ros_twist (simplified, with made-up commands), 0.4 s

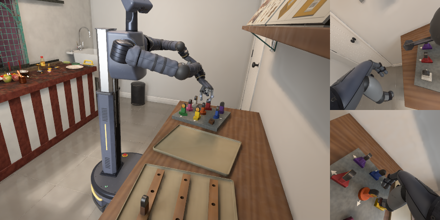R 532 78 131, -12 -27 -96, 92 -39 0, 32, tips 15 23 124, 24 70 125, 7 70 125, -10 41 61, -22 40 55. L 418 330 242, 0 0 -100, -92 -38 0, 51, tips 15 -13 124, 24 -79 125, 6 -80 125, -10 -40 66, -21 -39 60. Base. Camera 464 -1286 597, -13 91 -39, 98 17 5

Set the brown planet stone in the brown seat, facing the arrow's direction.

right_twist: {linear: {x: -0.032, y: -0.161, z: 0.041}, angular: {x: -0.03, y: 0.01, z: -0.15}}
right_gripper: {position: 0.032}
right_thumb: {thumb_x: 0.000, thumb_y: 0.000, thumb_z: 0.000}
right_index: {index_x: 0.000, index_y: 0.000, index_z: 0.000}
right_middle: {middle_x: 0.000, middle_y: 0.000, middle_z: 0.000}
right_ring: {ring_x: 0.000, ring_y: -0.002, ring_z: 0.009}
right_little: {little_x: 0.001, little_y: 0.001, little_z: 0.005}
left_twist: {linear: {x: 0.000, y: 0.000, z: 0.000}, angular: {x: 0.00, y: 0.00, z: 0.00}}
left_gripper: {position: 0.052}
left_thumb: {thumb_x: 0.000, thumb_y: 0.000, thumb_z: 0.000}
left_index: {index_x: 0.000, index_y: 0.000, index_z: 0.000}
left_middle: {middle_x: 0.000, middle_y: 0.000, middle_z: 0.000}
left_ring: {ring_x: 0.000, ring_y: 0.000, ring_z: 0.000}
left_little: {little_x: 0.000, little_y: 0.000, little_z: 0.000}
cmd_vel: {linear: {x: 0.000, y: 0.000}, angular: {z: 0.000}}
